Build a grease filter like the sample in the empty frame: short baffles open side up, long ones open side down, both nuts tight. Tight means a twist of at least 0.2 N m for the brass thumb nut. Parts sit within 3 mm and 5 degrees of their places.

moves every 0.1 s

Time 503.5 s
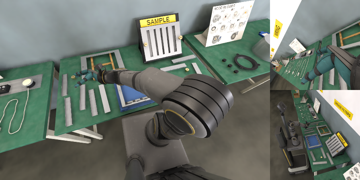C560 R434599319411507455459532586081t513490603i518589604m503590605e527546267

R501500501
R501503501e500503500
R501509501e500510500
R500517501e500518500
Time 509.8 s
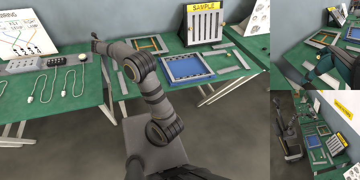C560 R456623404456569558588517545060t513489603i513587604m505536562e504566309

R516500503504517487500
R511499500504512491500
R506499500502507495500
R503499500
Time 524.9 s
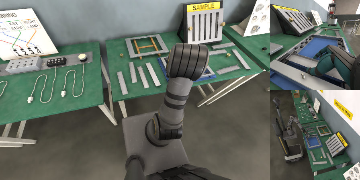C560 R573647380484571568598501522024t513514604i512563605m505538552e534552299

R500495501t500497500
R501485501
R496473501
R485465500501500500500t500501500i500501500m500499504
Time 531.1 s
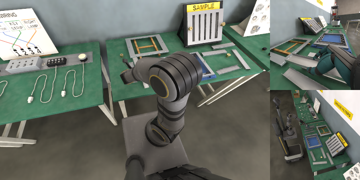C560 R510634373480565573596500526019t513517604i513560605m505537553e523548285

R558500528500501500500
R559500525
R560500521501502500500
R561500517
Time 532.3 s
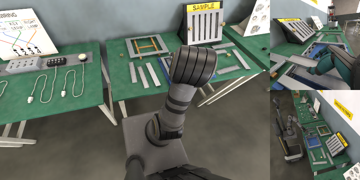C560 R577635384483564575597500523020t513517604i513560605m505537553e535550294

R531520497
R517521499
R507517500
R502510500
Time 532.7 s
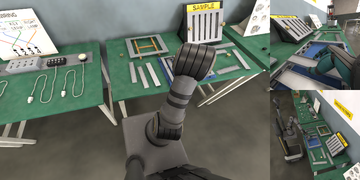C560 R585642383483564575597500522020t513517604i513560605m505537553e539553301

hold
hold
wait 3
R499499501
hold
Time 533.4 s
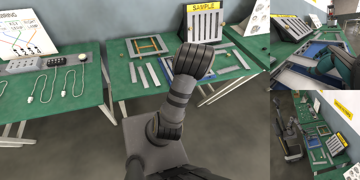C560 R585643383483564575598500522020t513517604i513560605m505537553e540553302

hold
hold
R501505500500500502500
R501510500499500503500
R502510499
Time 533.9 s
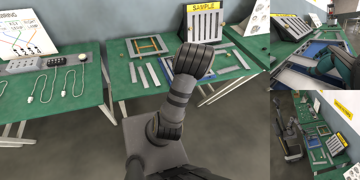C560 R585644383482564575598502522020t513517604i513560605m505537553e540554303

R501506498498500501500
R501505499498500500500
R500505500497500499500
R500504501497500499500
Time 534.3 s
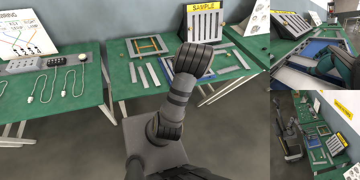C560 R585647383482566573597503522020t513517604i513560605m505537553e541555304

Rt503514497i501488497m500500499
R500501500
hold
hold
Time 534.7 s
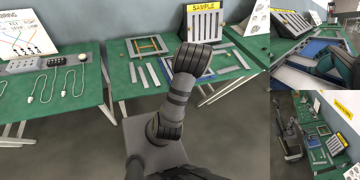C560 R585647383482567572597503522019t514517604i513560605m505537552e540555304

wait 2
Rt500507499i500494499
Rt499500500i500499500
Rt500499500i500501500
Rt500498500i500502500
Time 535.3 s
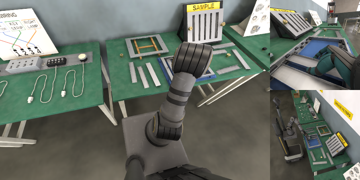C560 R585647383482567572597503522022t513515605i513562605m505537552e540555304

Rt501498500i500502500
hold
R500494500
R500482500m500499504
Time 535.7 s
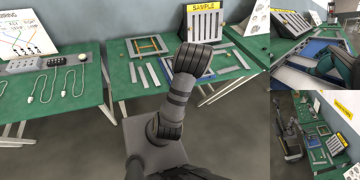C560 R585646383482567572597503522024t514514605i513563605m505537552e540555304

R492471501t499500500i500501500m500499506
R478464501500501500500m500498506
R460468502m500500505
R446480502501501500500m500501504
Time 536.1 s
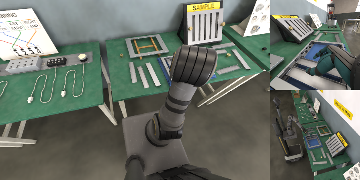C560 R576634383483567572598502521024t513514605i513564605m505536559e535550294

R438492502501501500500m500501503
R435499501
R435500499500502500500m500500501
R435500497
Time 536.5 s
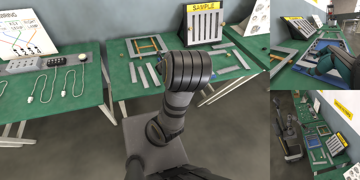C560 R552633383484566573598502520024t513514605i513564605m505537562e529548288

R435500495500502500500
R435501493
R436501492500501499500
R436501491500501499500
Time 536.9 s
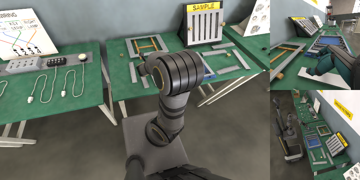C560 R528633381486566574598501518024t513514605i513564605m505537562e524548287

R436500490
R437501488500501500500e476506501
R441503488501501500500
R448507489
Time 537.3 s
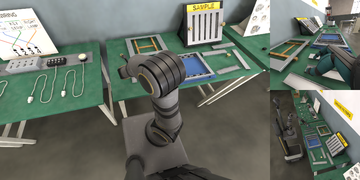C560 R505634376487565575599500517024t513514605i513564605m505537562e516550288

R460512492500501500500
R474517495
R487516498
hold
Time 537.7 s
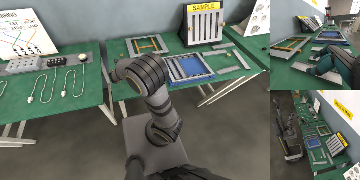C560 R496640374488566575599500516024t513514605i513564605m505537562e508554290

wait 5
R501500501
hold
hold
R502507502t500496500i500504500
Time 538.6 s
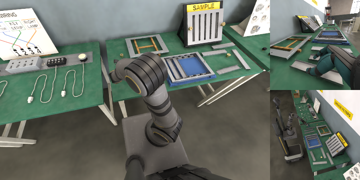C560 R496640374488566575599500516024t513514605i513564605m505537562e508554291

R503514504
R503520505
R503521504
R502518502
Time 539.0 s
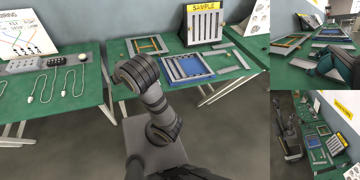C560 R497646376488566575599500516030t513510605i513568605m505537562e504557294

R501513501
R501507500
hold
R501501500
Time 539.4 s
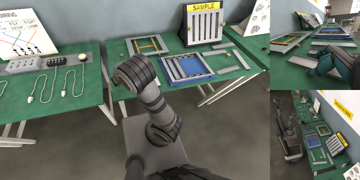C560 R497650376488566575599500516030t513510605i513568605m505537562e502559295

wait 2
Rt500504500i500497500
Rt500506500i500495500
hold
Rt500505500i500495500
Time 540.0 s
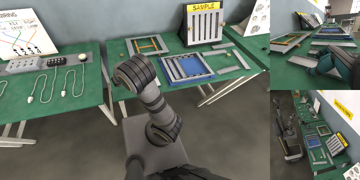C560 R497650376488566575599500516023t513515605i513564605m505537562e502559295

Rt500504500i500495500
Rt500499500i500495500
Rt500502500i500497500
Rt500507499i501493499m500500499
Rt500513497i501490497m500500497
Rt500513497i501489497
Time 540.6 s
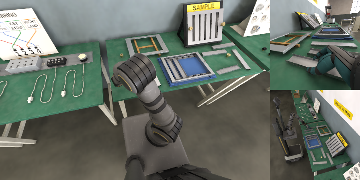C560 R497650376488566575599500516019t513517604i513561605m506537560e502559295

R500498501t501514497i501487497m500500497
R501490501m500500497
R501480500
R501469500m500500497
